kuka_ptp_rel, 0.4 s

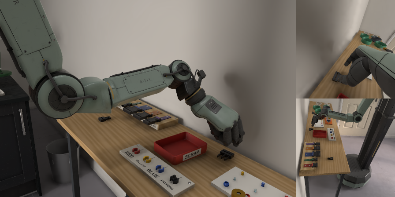R joints 7 10 86 -37 -71 93, 646 -180 76, 40 -2 -91, 4 -100 4, 23, tips 20 27 148, 20 85 150, 8 53 89, -13 48 80. Torso joints 730. Camera 9 -523 437, 63 71 -33, 76 -65 3

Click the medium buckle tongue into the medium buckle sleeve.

PTP_REL {A1 -0.02, A2 0.03, A3 -0.05, A4 -0.02, A5 0.00, A6 0.02}
GRIP(19.5)
SET_thumb({thumb_x 0.1, thumb_y 4.1, thumb_z -0.1})
SET_index({index_x 0.2, index_y -3.5, index_z 0.1})
